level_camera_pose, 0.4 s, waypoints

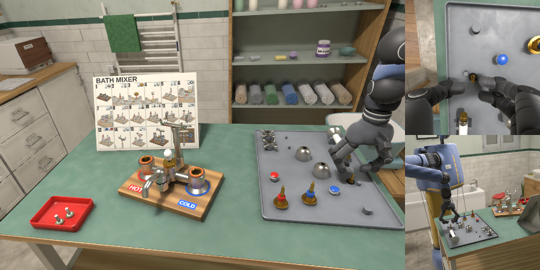R 433 501 542, -1 100 1, -99 -1 15, 22, tips 0 -23 159, 15 21 160, -15 22 161. Base. Camera 552, -3 54 84, 100 6 0
R608625386499600501401499515022t500500500i500500500m500500500 B500500500

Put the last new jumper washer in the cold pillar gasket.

R608632387499600501401499515022i500501500m500501500
